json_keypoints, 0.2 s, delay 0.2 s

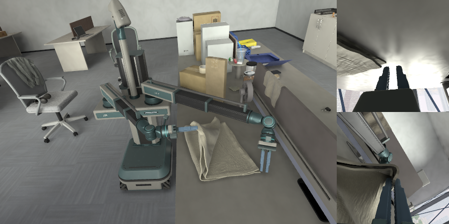R 599 467 210, -1 100 5, 61 -4 79, 5. L 726 790 27, 66 -23 -71, 30 95 -4, 13. Camera 1442 432 848, -84 -9 -53, -5 99 -10
{"right": {"points": [599.7, 347.0, 203.7, 591.3, 467.3, 200.1, 606.5, 466.4, 219.5]}, "left": {"points": [646.7, 818.5, 112.6, 730.9, 806.3, 26.3, 721.0, 774.6, 27.5]}}

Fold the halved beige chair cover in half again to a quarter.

{"right": {"points": [599.6, 347.1, 203.8, 592.8, 467.3, 202.4, 605.1, 466.5, 218.2]}, "left": {"points": [628.5, 822.7, 120.1, 722.2, 823.7, 41.6, 712.0, 778.7, 42.5]}}
